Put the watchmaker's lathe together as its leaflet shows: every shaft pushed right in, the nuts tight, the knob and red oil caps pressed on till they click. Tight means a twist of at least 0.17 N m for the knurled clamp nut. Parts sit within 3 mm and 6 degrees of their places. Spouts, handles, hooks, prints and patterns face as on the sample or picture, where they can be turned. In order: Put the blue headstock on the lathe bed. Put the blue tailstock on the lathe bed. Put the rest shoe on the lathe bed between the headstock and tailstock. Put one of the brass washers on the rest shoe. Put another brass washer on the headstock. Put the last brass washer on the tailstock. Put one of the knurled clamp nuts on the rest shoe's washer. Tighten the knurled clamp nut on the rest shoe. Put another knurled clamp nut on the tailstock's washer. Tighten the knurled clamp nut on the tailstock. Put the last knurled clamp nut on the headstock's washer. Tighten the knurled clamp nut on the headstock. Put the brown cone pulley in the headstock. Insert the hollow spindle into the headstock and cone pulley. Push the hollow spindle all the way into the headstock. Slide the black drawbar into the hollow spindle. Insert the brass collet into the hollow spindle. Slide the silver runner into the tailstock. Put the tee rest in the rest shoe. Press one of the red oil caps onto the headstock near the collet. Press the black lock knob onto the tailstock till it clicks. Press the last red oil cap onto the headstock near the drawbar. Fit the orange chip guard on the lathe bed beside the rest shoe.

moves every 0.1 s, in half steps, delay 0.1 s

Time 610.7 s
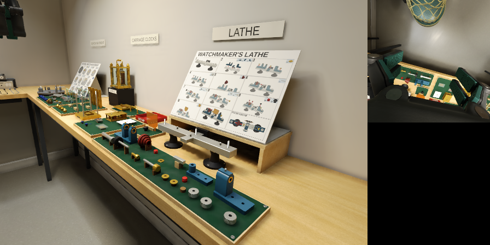C517 R396493385500600500430500572112e434382284

hold
B505500502
B518500507
B532500513
B542501518
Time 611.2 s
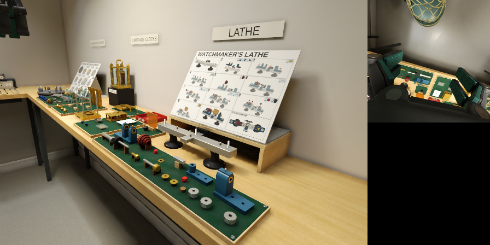C517 R397492388500600500429500571112e436382287

B545501519
B539501515
B527500510
hold
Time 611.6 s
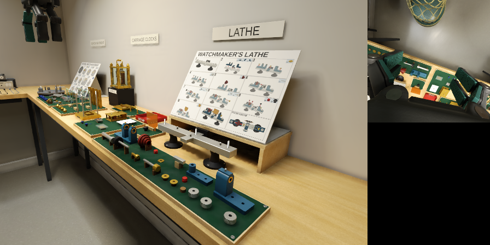C517 R404493406499600499426500567112e448382306

hold
hold
hold
hold
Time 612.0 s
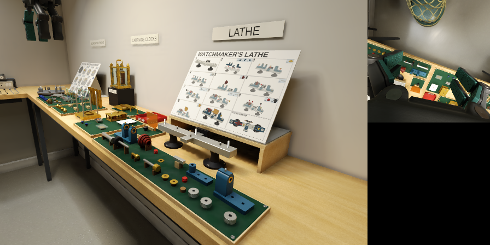C517 R404492406500600500426500567112e449382308

hold
hold
hold
hold
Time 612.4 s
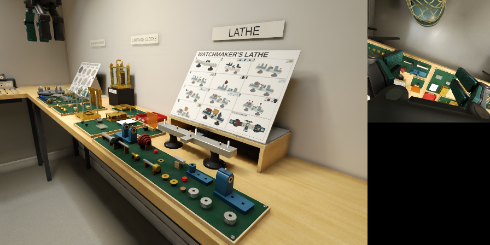C517 R404493406500600500426500567112e449382309

hold
R507506505
R516516510
R530532522500502500500
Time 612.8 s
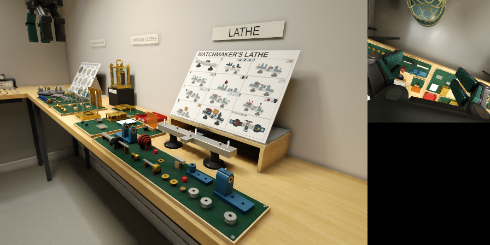C517 R405494407500600500426500567112e450382309

R543548532
R554560539500502500500e525534541
R561564544500504500474e529540546
R565568546e527540547
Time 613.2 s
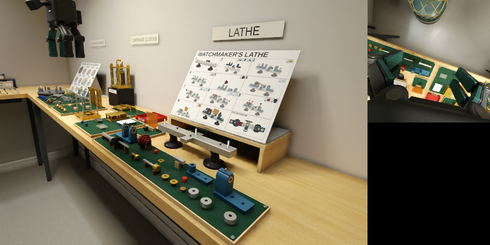C517 R415505414499600499427500568112e453387316

R563568544502504499500e525542547
R562568545e523546545
R562568545502502499500e525548547
R565568546502504499500e526550546
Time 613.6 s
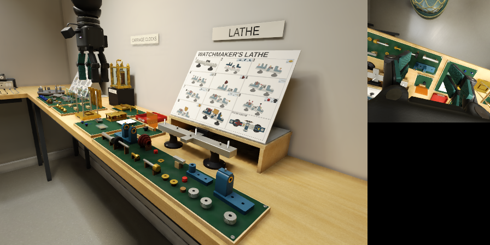C517 R430520424499600499428500570086e460397326

R566568547502504499500e525552544
R562570545502504499500e524556542
R561568544
R546564535502502499500
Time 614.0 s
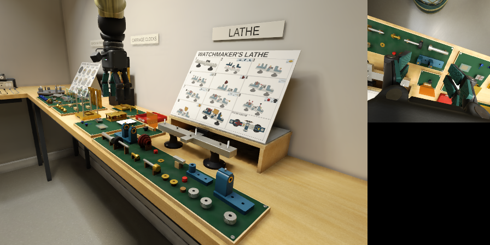C517 R444536434499600499430500572086e466409336

R533562525
R516556513
R504550502e505526519
R499538498
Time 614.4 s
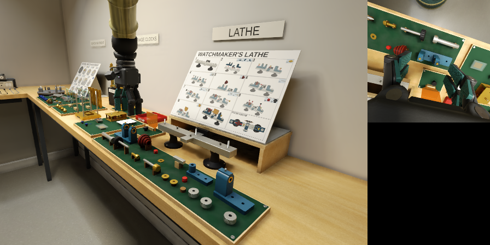C517 R450549439499600499431500572086e469419343

R499524498
R497514500
R497508500
hold
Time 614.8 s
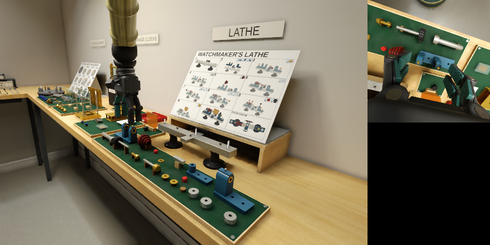C517 R450554439500600500431500572086e469422346

hold
hold
R500500500
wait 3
R501510502
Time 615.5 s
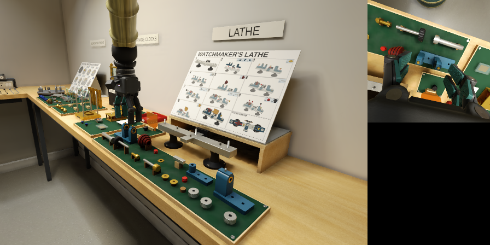C517 R450554439500600500431500572086e469423346

R502522503
R502534503
R501538502
R500534500
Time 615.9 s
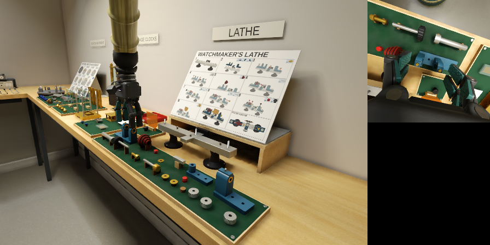C517 R450560439500600500431500572086e469425348

R500524500e506518508
R500514500
R500508500500502500500
hold
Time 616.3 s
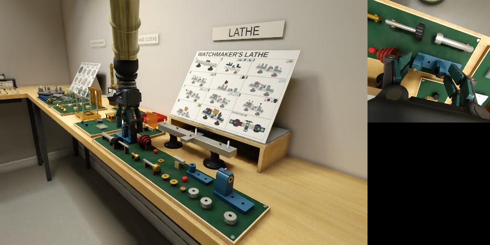C517 R450565439500600500431500573086e470429350

hold
R499500498500500500460
R499500498500500500460
R500500500500500500460
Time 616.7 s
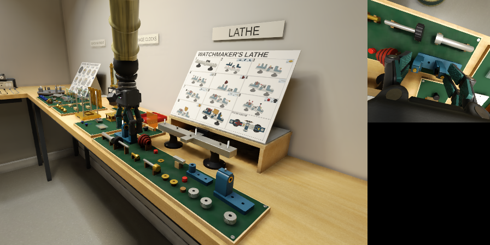C517 R450565439500600500432500573077e469429350

R500500500500500500460
R500498500500500500490
R503488500500500500490
R510476500500500500490
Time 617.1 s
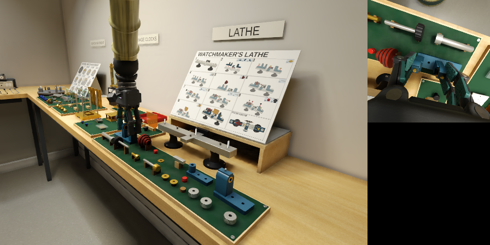C517 R450565439500600500432500573068e470429350

R529458498
R549444494
R565440494
R573444495e542490459
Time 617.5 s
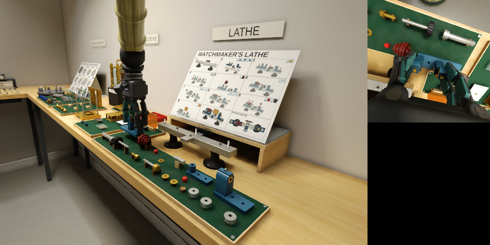C517 R458556438500600500432500573068e472425345

R582450493
R591454492
R595458493
R592466493e541510468
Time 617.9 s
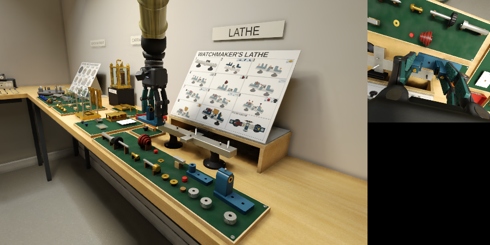C517 R477546437499600500431500573068e481423336

R577480494
R562494494
R540502496
R524504498
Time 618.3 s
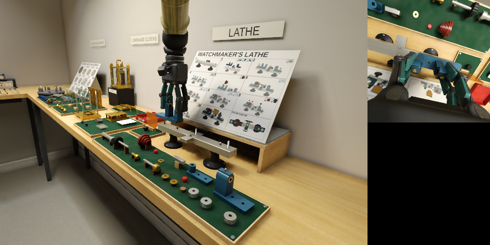C517 R494543435499600500432500573068e488426331

R510504500
R504500499
hold
hold
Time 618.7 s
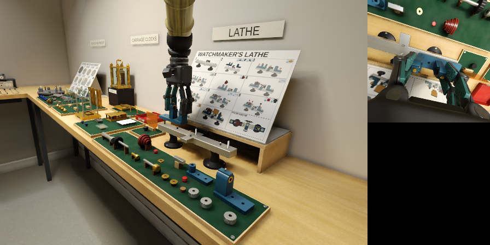C517 R496544435500600500432500573068e490427330

R498496501
hold
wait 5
R499500498
R499504498
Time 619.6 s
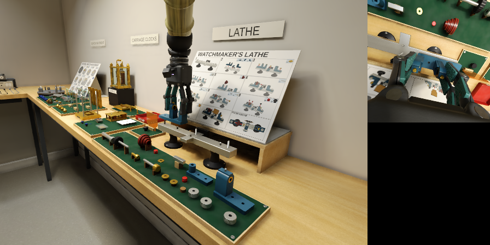C517 R496544435500600500432500573068e490427330

R499506498
R499506498
R497506500
R498506501
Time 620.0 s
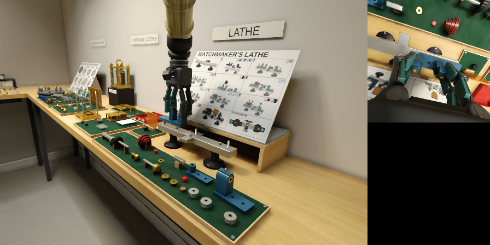C517 R496546435500600500432500573068e490428331

R500508500
R499508498
R499508498
R500506500
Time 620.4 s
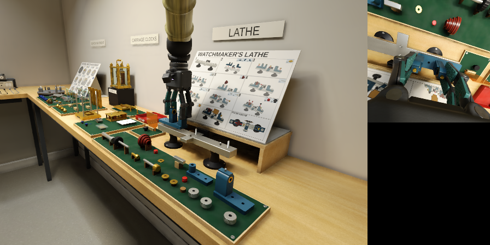C517 R496548435500600500432500573068e490429332

R500506500
R500508500
R499508498
R499506498e507510499
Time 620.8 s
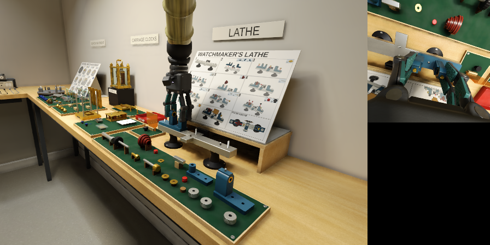C517 R496550435500600500432500573068e490430332

Re507508499
hold
hold
hold
R500500500
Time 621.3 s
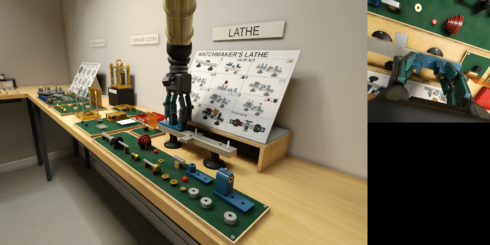C517 R496550435500600500432500573068e491431332

R500500500500500500511
hold
hold
hold
R497496500
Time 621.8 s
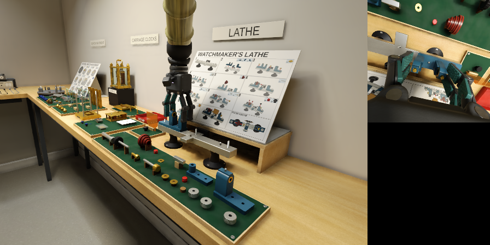C517 R496550435500600500432500573079e491431332

R497488500
R498476501
R500462500
R501452494
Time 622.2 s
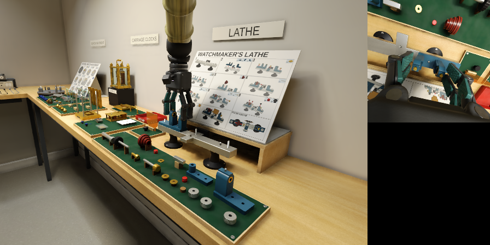C517 R496548435500600500432500573079e490429331

R507458477
R516472456e516476456
R528486432498502501500e528478439
R537494414498502501469e529474428
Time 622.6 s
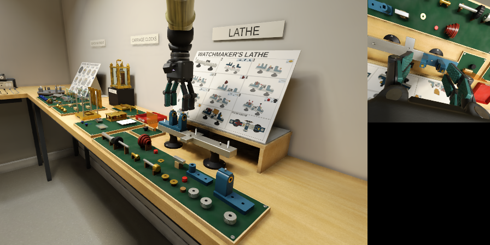C517 R498539430500600500431500573079e491423325

R536504407500502500500e528476426
R535510406500502500500e528480426
R536516407498502501500e528486429
R538522406498502501500e528490429
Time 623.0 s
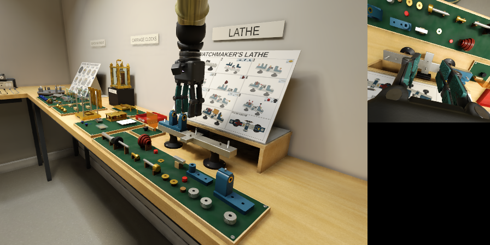C517 R505540410500600500433499574048e497418309

R538524406e526494430
R535524406e525496432
R535522406499502498500e522496431
R536522407499504498500e521498430
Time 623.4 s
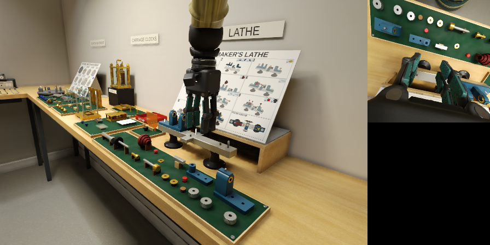C517 R513545389499600500433499575048e503416293

R536524407
R534524411498502501500
R528518426
R521512443e509504454
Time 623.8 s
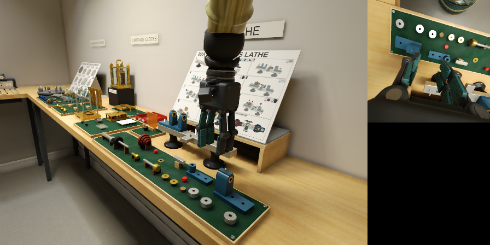C517 R521551369499600500435499576048e507416277

R513510462e508506468
R510506477e503502482
R506502488e501500492
R501500494e500500497
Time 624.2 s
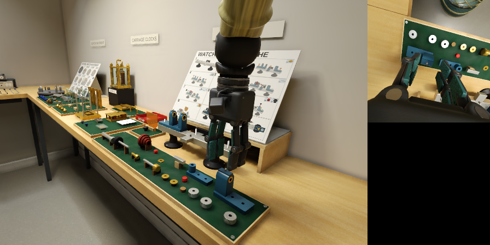C517 R525553359499600500435499576048e509417269

hold
hold
R500500500
hold
hold
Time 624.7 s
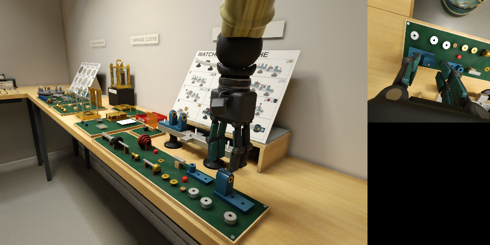C517 R525553358499600500435500576048e509417268

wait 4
R498498501
hold
hold
R498500501
R498502501
R498510501
R498522501
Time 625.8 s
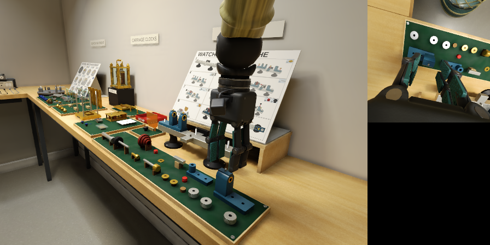C517 R525553358499600500435500576048e509417269

R500534503
R500540503
R500534500e510516512
R499524498502500499500e509512505
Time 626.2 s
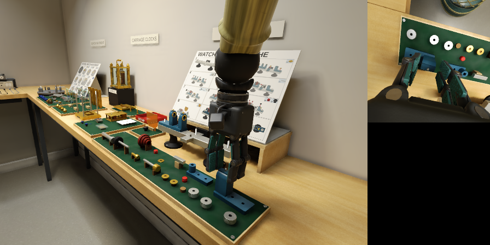C517 R525561359499600499435500576048e510420273

R499514498
R498508501
hold
hold
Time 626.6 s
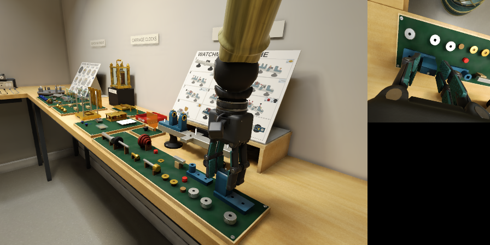C517 R525564359499600500435500576048e512422274

R499498498500500500460
R499498498500500500460
R500500500500500500460
R498500501500500500469
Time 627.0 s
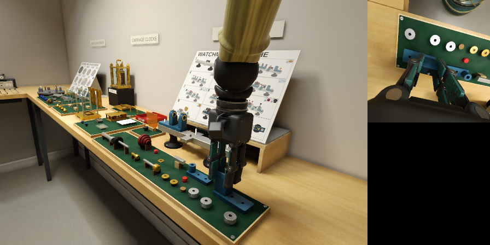C517 R525564359499600500435499576032e512422274

R500498503
R499490506
R499478511
R498462532
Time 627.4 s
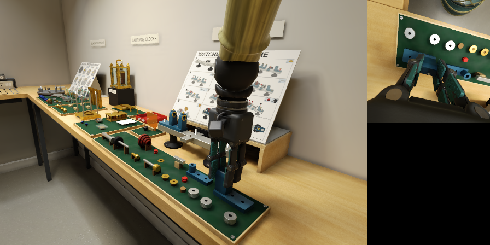C517 R525563359499600500435499576032e512422274

R498452555
R499448575499498498500e490496536
R497448587500496500500
R497446589
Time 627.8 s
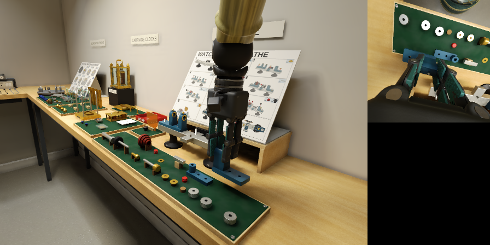C517 R525553373499600500434500575032e510420279

R497446589500496500500
R497452587
R498460584502498499500e487508551
R497480569502498499500e493516546
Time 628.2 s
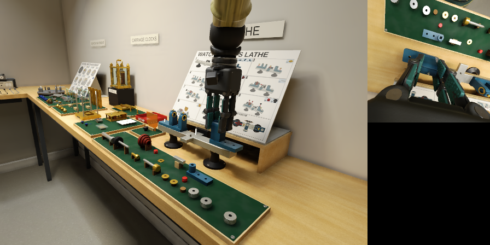C517 R525542392499600499433500574032e506420291

R500496554
R500504538502498499500
R499506524
R497502512
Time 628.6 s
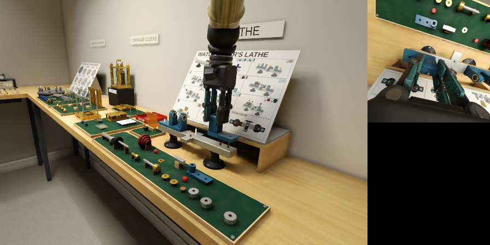C517 R525542403499600500431500573032e505423300

R498500504
R500498503
hold
hold
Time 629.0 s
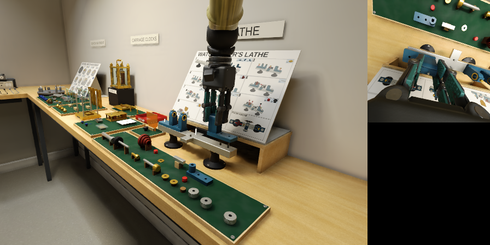C517 R525543404499600500431499573032e505424302

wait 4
R499498498
R499502498
R497504500498500501500
R497506500
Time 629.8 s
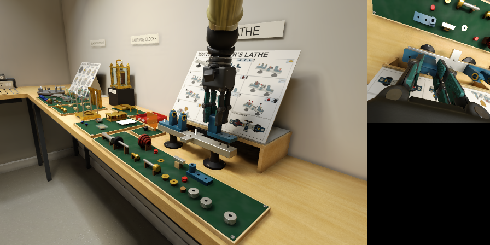C517 R525543404499600500431499573032e505424302

R500508500
R500508500
R498506501
R497506500
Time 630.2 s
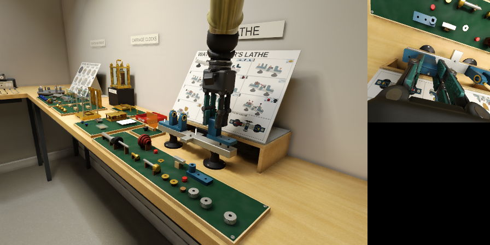C517 R525545404499600499431499573032e505426303

R499506498
R500508500
R500508500
R497508500
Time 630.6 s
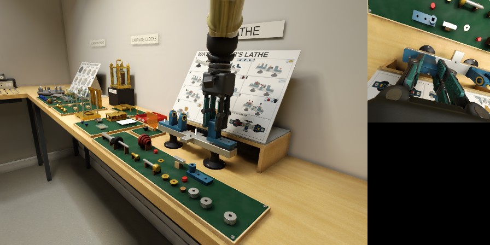C517 R525547404499600500431499573032e506426304

R497506500
R499506498
R500506500
hold
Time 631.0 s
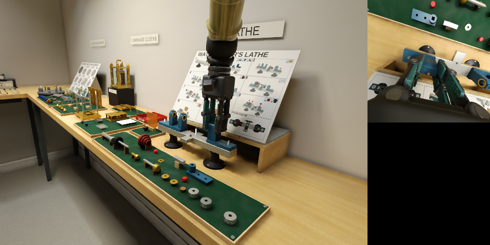C517 R525549404499600500431499573032e506427305

hold
R500502500
R500500500499500498511
hold
hold
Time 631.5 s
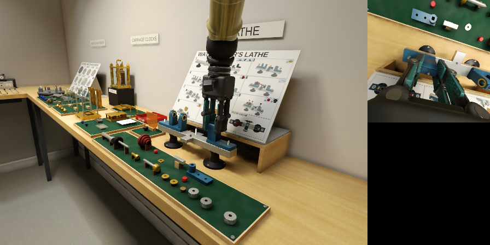C517 R525549404499600500431499573035e506427305

hold
R498496501
R498488501
R497476500e503494488
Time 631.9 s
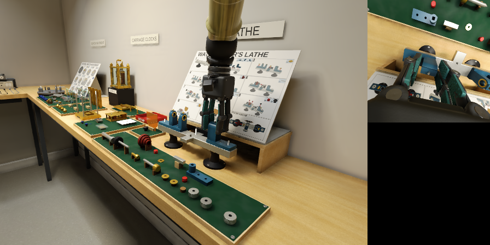C517 R525549404499600499431500573043e505427305

R498460497e501486482
R497452493
R488460484
R479478473500500500484
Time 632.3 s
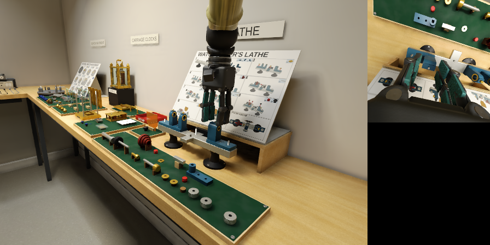C517 R525541403499600500431500573043e505423302

R473498466
R470518460
R469542458e505498481
R465560456e510508487
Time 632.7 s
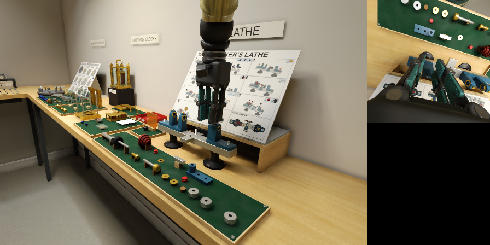C517 R519540396500600500432500573027e503418296

R465570453
R467570452
R470556463
R476542470
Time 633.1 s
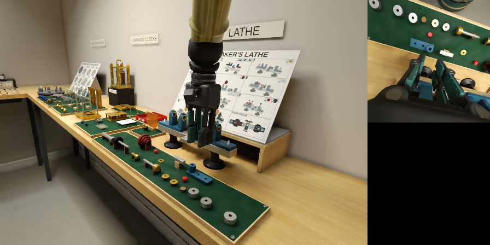C517 R512555386500600500431500573027e504419295

R485530481
R490520488
R495510494
R498504497e506506495
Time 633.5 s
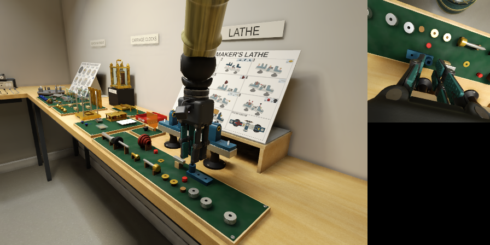C517 R508562381500600500431500573027e504420297

Re505504493
hold
hold
hold
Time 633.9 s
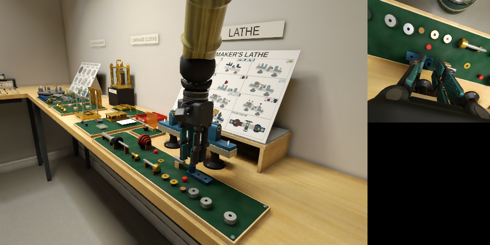C517 R508563381499600500431500573027e505420296

hold
hold
R499506498
R497514500
